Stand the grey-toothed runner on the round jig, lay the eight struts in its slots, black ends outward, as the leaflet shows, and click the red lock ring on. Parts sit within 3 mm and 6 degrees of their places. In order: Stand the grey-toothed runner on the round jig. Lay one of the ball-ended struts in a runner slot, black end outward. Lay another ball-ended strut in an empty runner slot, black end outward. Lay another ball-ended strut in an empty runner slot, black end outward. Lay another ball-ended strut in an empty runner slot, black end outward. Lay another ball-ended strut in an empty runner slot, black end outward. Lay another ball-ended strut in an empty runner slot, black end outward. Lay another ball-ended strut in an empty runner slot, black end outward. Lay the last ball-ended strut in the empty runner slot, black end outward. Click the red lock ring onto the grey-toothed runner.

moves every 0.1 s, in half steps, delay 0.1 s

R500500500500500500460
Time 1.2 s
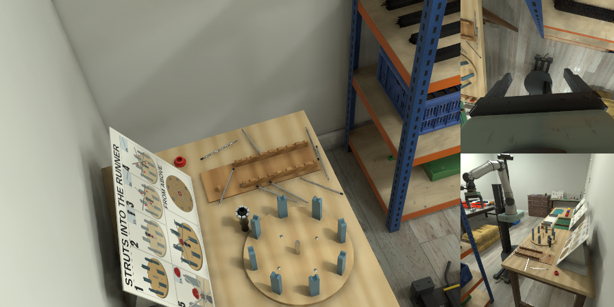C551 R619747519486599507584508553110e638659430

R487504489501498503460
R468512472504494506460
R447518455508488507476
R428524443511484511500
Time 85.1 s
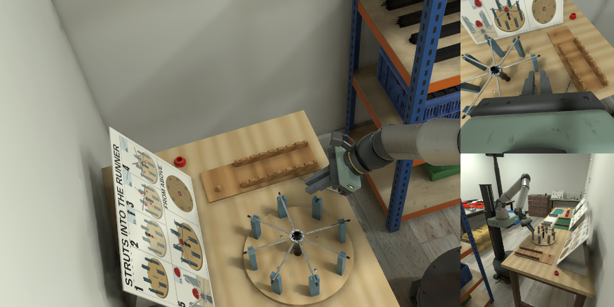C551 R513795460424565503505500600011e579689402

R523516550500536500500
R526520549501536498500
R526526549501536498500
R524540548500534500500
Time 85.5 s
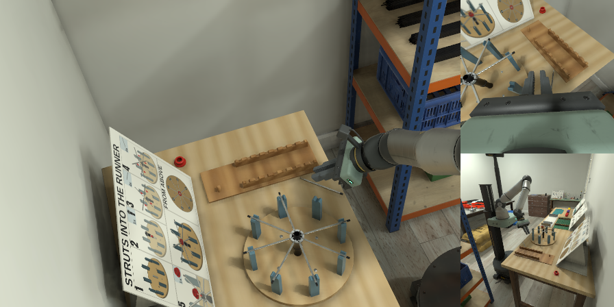C551 R518799471428565524531500595011e578693399

R520550540500530500500
R515558527500520500500
R507554514500510500500
R503538503
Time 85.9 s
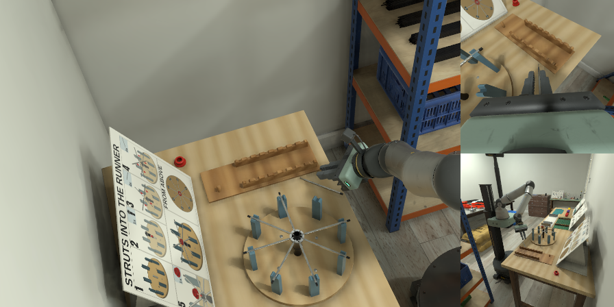C551 R522810479434566537549501587011e571705396

R502522501
R500510500
R498504499
hold
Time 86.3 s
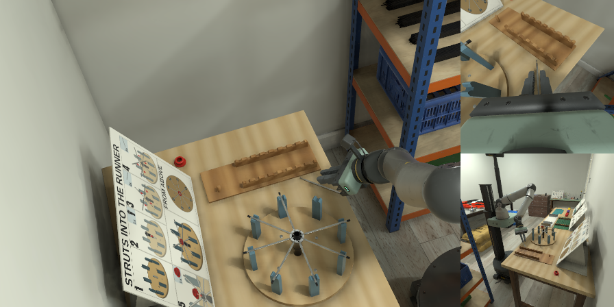C551 R522815479434566537550501587011e567711395

R500502500
hold
hold
hold
R492512503
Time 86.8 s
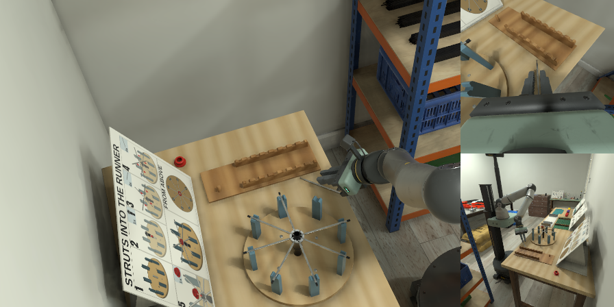C551 R522815479434566537549501587011e567712395

R484524509503500499500
R483528510
R486524507
R492518503
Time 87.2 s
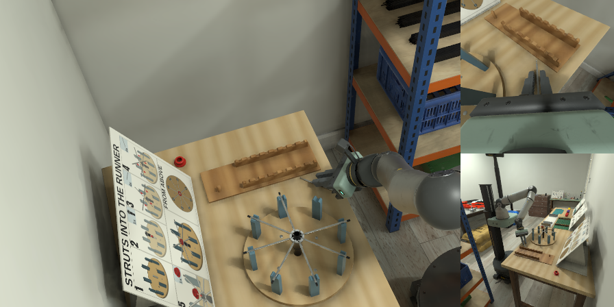C551 R519820481435565538549499587011e565717395

R497514501
hold
R500502500
R501500498500500500489
